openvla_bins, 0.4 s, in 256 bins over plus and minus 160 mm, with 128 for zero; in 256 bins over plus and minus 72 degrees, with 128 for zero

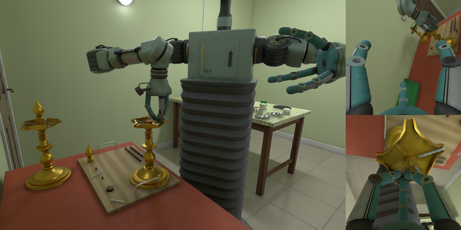R -56 7 743, -5 93 36, -31 -36 88, 7, tips 0 -15 147, 9 5 147, -8 4 147. L 269 -117 482, -98 5 19, 19 20 96, 142, tips 0 82 147, 71 -41 147, -71 -41 147. Base. Camera 459, 1 -97 -25

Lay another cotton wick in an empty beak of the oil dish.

119 102 114 128 126 126 14 128 128 128 128 128 128 128 128 128 128 128 128 128 128 128 255 128 128 128 128 128 128 128 128 128 128 128 128
